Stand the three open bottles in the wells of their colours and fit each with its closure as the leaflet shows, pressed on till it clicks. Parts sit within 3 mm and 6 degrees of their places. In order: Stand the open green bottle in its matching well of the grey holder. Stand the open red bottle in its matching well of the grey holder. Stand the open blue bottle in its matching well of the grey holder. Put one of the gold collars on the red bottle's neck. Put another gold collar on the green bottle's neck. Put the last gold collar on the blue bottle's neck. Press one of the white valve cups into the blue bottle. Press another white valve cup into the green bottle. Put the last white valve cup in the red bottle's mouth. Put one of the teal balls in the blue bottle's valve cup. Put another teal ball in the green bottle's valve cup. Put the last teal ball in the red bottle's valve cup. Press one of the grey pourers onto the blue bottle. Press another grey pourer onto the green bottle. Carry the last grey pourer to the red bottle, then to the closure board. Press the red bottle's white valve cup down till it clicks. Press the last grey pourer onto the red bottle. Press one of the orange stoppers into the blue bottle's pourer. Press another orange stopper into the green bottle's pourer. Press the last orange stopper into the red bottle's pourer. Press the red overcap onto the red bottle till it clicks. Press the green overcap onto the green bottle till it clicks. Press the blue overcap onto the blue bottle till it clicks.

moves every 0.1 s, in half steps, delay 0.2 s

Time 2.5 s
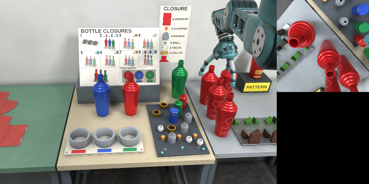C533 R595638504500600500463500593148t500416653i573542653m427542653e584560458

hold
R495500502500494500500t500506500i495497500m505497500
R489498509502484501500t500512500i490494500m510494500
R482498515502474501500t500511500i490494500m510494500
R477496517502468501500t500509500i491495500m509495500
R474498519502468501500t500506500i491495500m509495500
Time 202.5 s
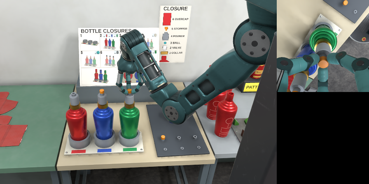C533 R497638473500600500516500401021t500481651i517510652m484510652e538625424

R527478488
R546506484
R561534483500502500500
R565562491
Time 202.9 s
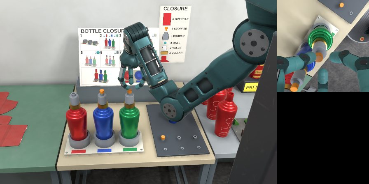C533 R502635471500600500516500401028t500478652i519511652m481511652e540625424

R562580498
R558590503498502499500
R554594508
R552594510500504500500
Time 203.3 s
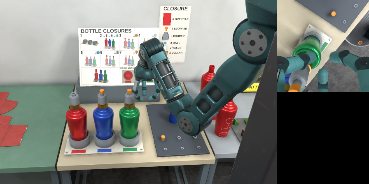C533 R516651471500600500514500401028t500478652i519511653m481511652e555634415

R552594510
R552594510502502501500
R551592511502502501500
R545580511
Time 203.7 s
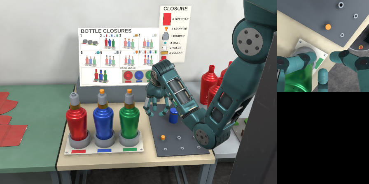C533 R528672473500600499512499401028t500478652i519511653m481511652e566638406

R535562508503502499500
R520534505
R506510502
R500500500500500500500
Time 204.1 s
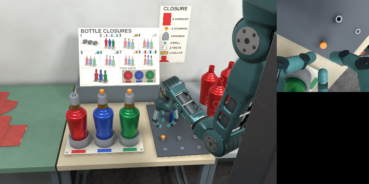C533 R535686475500600500511500401028t500478652i519511653m481511652e570639401

hold
R500504500
R500526500
R500552500
R500564500
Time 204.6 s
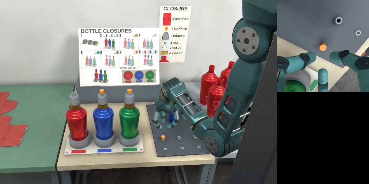C533 R535687475500600500511500401028t500478652i519511653m481511652e571639401

R500562500t500502500i497499500m502499500
R500548500t500505500i496497500m504498500
R500532500
R500516500t500505500i495497500m504498500
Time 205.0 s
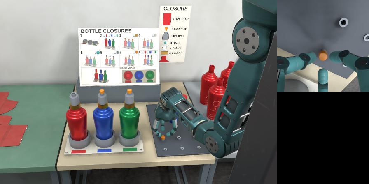C533 R535700475500600499511499401026t500479652i518511653m481511652e571639401

Rt500505500i495497500m504498500
Ri495497500m504498500
Rt500501500i499499499m501500500
Rt500513492i482489488m517490489
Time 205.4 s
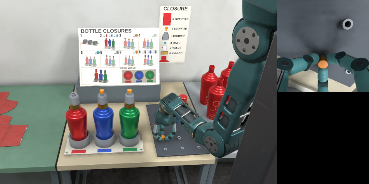C533 R535703475500600500511500401016t500484653i514508653m485508653e571639401

Rt500527482i467481472m532481473
R500498500t500535474i459476458m541476459
R498480499t500533476i460477460
R497458497
